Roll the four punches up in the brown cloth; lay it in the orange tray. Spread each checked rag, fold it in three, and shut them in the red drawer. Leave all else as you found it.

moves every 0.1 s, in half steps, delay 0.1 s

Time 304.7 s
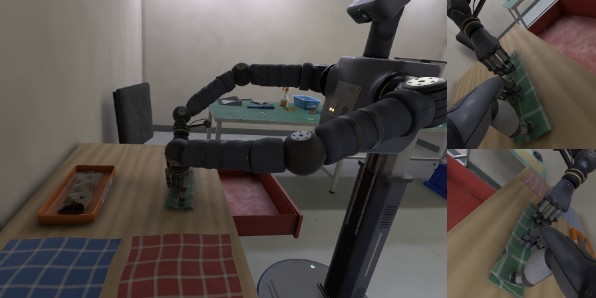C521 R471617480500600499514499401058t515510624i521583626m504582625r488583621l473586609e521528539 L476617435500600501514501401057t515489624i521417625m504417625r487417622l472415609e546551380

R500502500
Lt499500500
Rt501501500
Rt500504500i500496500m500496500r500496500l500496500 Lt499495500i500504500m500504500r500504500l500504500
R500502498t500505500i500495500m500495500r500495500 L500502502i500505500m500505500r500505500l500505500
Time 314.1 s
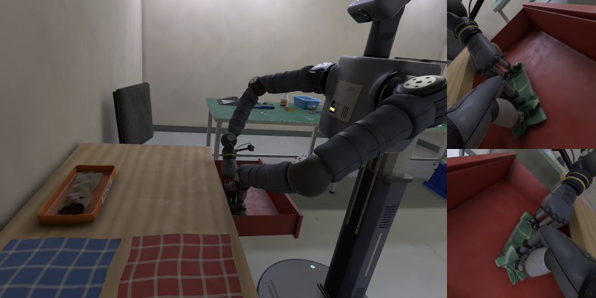C521 R522647503500600499516499401002t515533625i523548625m503550626r488547622l473549609e544543574 L526648473499600501516501401001t514467625i519449626m504451626r487452622l472452610e553565381

R500504506t500483499i499529502m500525500r498531501l498530501 L500502494t501518500i502473501m500468502r499470501l498471502
R500502506t501476500i500534502m500530501r500529500l501531499 L500502494t501525500i500469500m500468500r500470500l500470500
R500500506t500473500i499529498m501520500r501519499l502519499 L500502494t500527499i499472497m501475498r501481499l502479498
R500502506t500483499i499522495m501513499r502509498l502511498 L500502494t500520498i499480496m501484497r501491498l502492498
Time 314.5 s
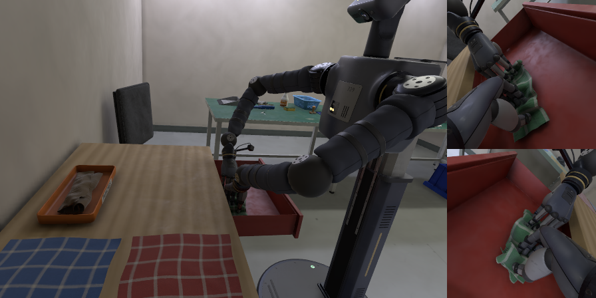C521 R522647504500600499516499401022t515527624i521562628m503566626r486568624l469570612e545543574 L526648472499600501516501401024t515473625i521435627m504432627r486432624l469431612e553565380

R498502506t500495499i499513495m500507498r501506499l501505499 L502502492t500514498m501490497r501494499l502494498
R498500506t500501500i500502499m500506499 L502500492i500498500m500497499
R500498508i501496501 L502500492t500496501i500505502m499502501r500502500l501501499
R500500508i501494502m500501500 L500500492t500486501i500510501m499505501
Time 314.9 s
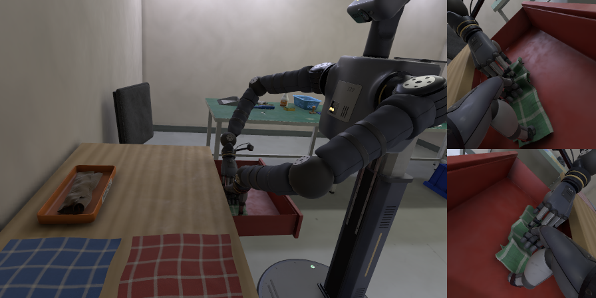C521 R522648505500600499516499401065t515507624i520590623m504585625r487584622l472587609e545543575 L527648470499600501516501401072t515498623i520411624m505411624r488416622l472415609e553565379

R500500506t500501500m500499500 L500500492t501478501i500511501m500506501
R498500506i500499501m500498500 L500500494t501480499i500509500m500505500
R498500508 L500500494i500507500m500506500r500504500l500503500
R500500508 L502500494t500495499i500506499m500506500r500507500l500507500
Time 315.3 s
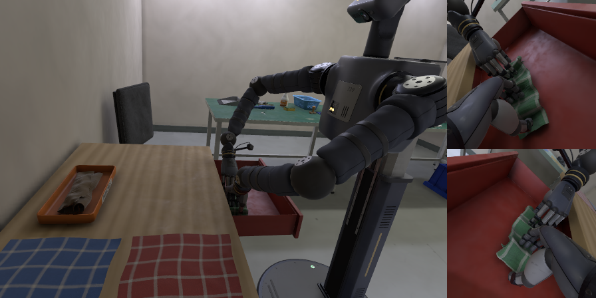C521 R521648507500600499516499401061t515509624i521584625m504585625r487584622l472587609e546543575 L527648469499600501516501401045t516480624i520422625m504417625r487420622l473418609e554564378

R500500506 L502500492m500506500r500508500l500508500
R500500506 L502500492t499502501i501502500r500507500l500507500
R500500508 L502500492t499503501m500503500
R498500508 L500500494r500503500l500503500
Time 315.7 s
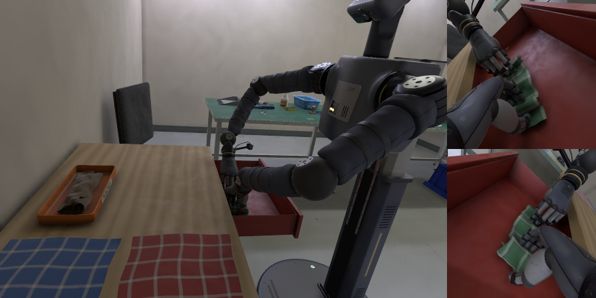C521 R521648508500600499516499401060t515509624i521584625m504584625r487584622l472587609e547543576 L527648467499600501516501401034t516474623i520428624m504423625r487427622l472425609e554564376

R498500506 L500500494i500501500m500502500r500503500l500503500
R500500506 L500502494
R500500504 L502502496t500501500
L502500496
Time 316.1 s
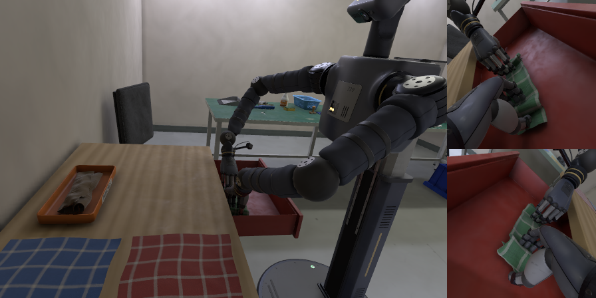C521 R521648510500600499516499401060t515509624i521584625m504584625r487584622l472587609e548543577 L527648466499600501516501401034t515477624i521428625m504426625r487431622l472429609e555564375

R498500502 Lt500502500
L500500496
R500498502
hold
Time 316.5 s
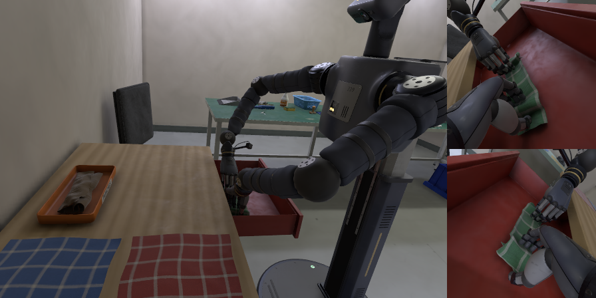C521 R521648511500600499516499401060t515509624i521584625m504584625r487584622l472587609e548543577 L527648465499600501516501401035t515478624i521429625m504426625r487432622l472430609e555564375

hold
hold
L500500500504500500500
L500500498508500500500t500501500i500499500r500497500l500497500
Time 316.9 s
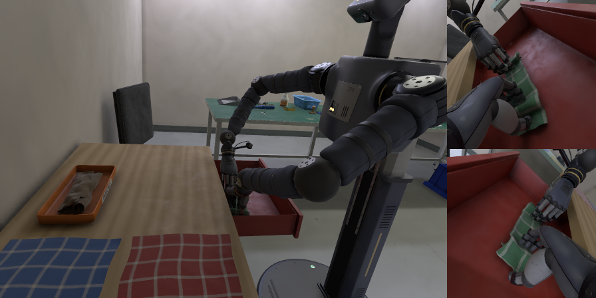C521 R521648511500600499516499401060t515509624i521584625m504584625r487584622l472587609e548543577 L527648465499600501516501401036t515478624i521429625m504426625r487432622l472430609e555564375

L500500496t500502501i500498501m500499501r500494500l500494500
L500500494504500500500i500497501r500493500l500493500
L502500492t500503500
L502500488502500500500i500499500
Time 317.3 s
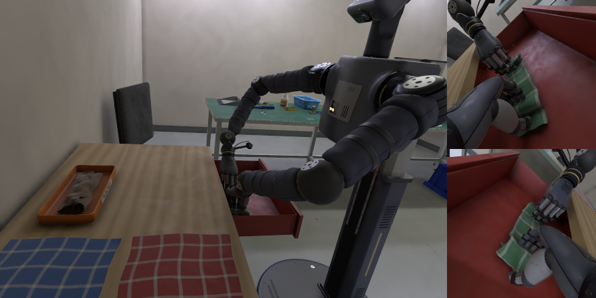C521 R521648511500600499516499401060t515509624i521584625m504584625r487584622l472587609e548543577 L527647464499600505516505401038t515479625i521426626m504425626r487426622l472424609e556564373

L502500486502500500500
L502500484
L504500484502500500500t501502501
L502500484
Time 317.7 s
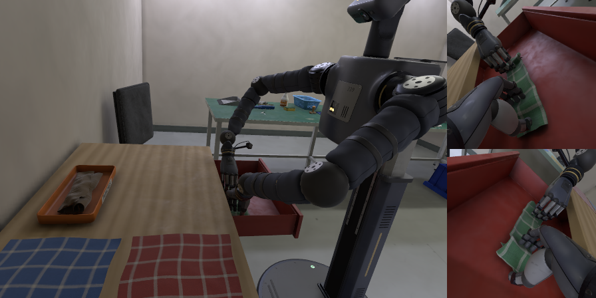C521 R521648511500600499516499401060t515509624i521584625m504584625r487584622l472587609e548543577 L528647461499600506516506401040t514481624i521426626m504425626r487425622l472423609e557564370

R500498500 L502502486
R500494500 L502502488
R500488500 L502502488t501501500
R500486500 L502502486
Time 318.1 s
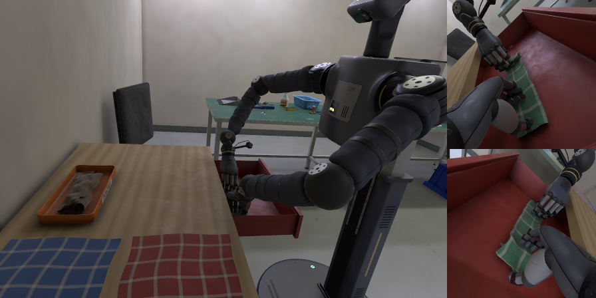C521 R521647511500600499516499401060t515509624i521584625m504584625r487584622l472587609e548543577 L528647458499600507516507402040t515481625i521426626m504425626r487425622l472423609e558563368

R500482500 L502502486
R500480500 L502502488t500501500e500494492
R500478500 L502502488
R502478500 L502502490
